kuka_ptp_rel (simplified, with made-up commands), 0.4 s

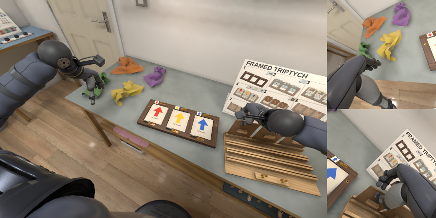R joints 86 52 -101 117 34 -60 77, 565 -176 144, 17 2 -98, 98 11 17, 13, tips 15 35 123, 23 62 125, 6 62 125, -10 40 65, -21 39 59. L joints 1 74 16 123 62 -95 48, 423 436 227, -14 -6 -99, -90 -40 15, 96, tips 15 12 123, 21 -106 124, 4 -106 125, -13 -107 122, -28 -104 102. Torso joints 664. Base. Camera 124 27 612, 62 23 -75, 35 -94 0

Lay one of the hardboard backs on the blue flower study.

R: PTP_REL {A1 -0.69, A2 -0.06, A3 -0.14, A4 -0.31, A5 -0.82, A6 0.39, A7 0.33}
R: GRIP(4.1)
R: SET_thumb({thumb_x -0.1, thumb_y -1.6, thumb_z 2.7})
R: SET_index({index_x 0.1, index_y -4.5, index_z 1.2})
R: SET_middle({middle_x 0.0, middle_y -4.8, middle_z 1.2})
R: SET_ring({ring_x -0.5, ring_y 0.0, ring_z 3.0})
R: SET_little({little_x 0.2, little_y 0.0, little_z 1.6})
L: PTP_REL {A1 0.12, A2 0.09, A3 -0.17, A4 0.03, A5 0.03, A6 0.02, A7 0.10}
